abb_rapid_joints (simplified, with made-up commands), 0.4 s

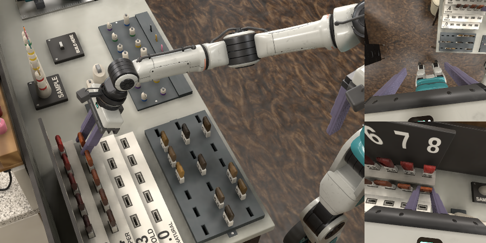R joints 52 40 -24 46 45 -64 -3, 667 -543 873, 49 -9 -87, -18 -98 0, 33. L joints 145 8 -104 73 143 -103 64, 372 12 1297, 0 0 -100, 0 -100 0, 128. Torso joints 401. Camera 869 206 1991, -33 -48 -81, -83 56 1
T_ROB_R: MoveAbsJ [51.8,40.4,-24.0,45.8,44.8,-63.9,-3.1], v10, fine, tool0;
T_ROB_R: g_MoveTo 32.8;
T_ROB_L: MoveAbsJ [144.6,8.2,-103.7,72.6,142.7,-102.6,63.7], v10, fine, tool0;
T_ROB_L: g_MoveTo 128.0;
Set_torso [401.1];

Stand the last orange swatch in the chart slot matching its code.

T_ROB_R: MoveAbsJ [51.7,40.4,-23.9,45.7,44.8,-63.8,-3.1], v10, fine, tool0;
T_ROB_R: g_MoveTo 48.3;
